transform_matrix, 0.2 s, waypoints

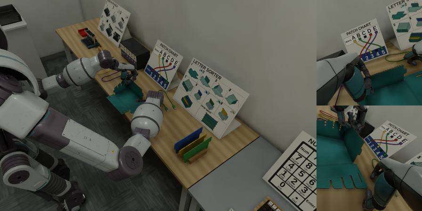R 704 -69 0, 4 4 -100, 76 64 6, 23, tips 24 28 133, 25 89 135, 8 55 92. L 678 163 84, 7 -16 -98, -99 -13 -5, 0, tips 24 -47 133, 28 -66 135, 8 -55 90. Base. Camera 77 -884 1052, 44 56 -70, 79 -62 0
right matrix: -0.645 0.763 0.043 0.704 0.764 0.644 0.044 -0.069 0.006 0.062 -0.998 0.000; gripper: 0.023; thumb: 0.024 0.028 0.133; index: 0.025 0.089 0.135; middle: 0.008 0.055 0.092
left matrix: 0.118 -0.990 0.071 0.678 -0.979 -0.128 -0.162 0.163 0.169 -0.050 -0.984 0.084; gripper: 0.000; thumb: 0.024 -0.047 0.133; index: 0.028 -0.066 0.135; middle: 0.008 -0.055 0.090
base: 0.000 0.000 0.000

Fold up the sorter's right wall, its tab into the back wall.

right matrix: -0.645 0.763 0.045 0.703 0.764 0.644 0.047 -0.069 0.006 0.065 -0.998 -0.003; gripper: 0.026; thumb: 0.024 0.025 0.134; index: 0.024 0.089 0.135; middle: 0.009 0.055 0.092
left matrix: 0.121 -0.990 0.068 0.677 -0.978 -0.130 -0.165 0.163 0.173 -0.047 -0.984 0.073; thumb: 0.027 -0.066 0.122; index: 0.032 -0.049 0.124; middle: 0.008 -0.055 0.086
